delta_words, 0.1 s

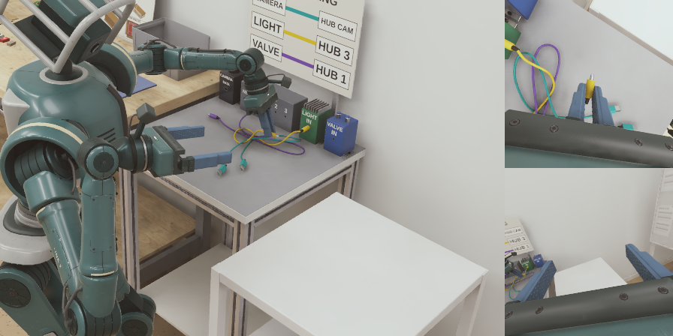R -37 673 1178, 89 7 44, 45 -8 -89, 110. L 106 1003 1845, 31 94 -15, -44 0 -90, 11. Base. Camera 1100, 3 52 85, 100 -6 0

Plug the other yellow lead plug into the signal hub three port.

R right 0 L left 2 up 5 away 32 ccw 23 close 11 B500500500
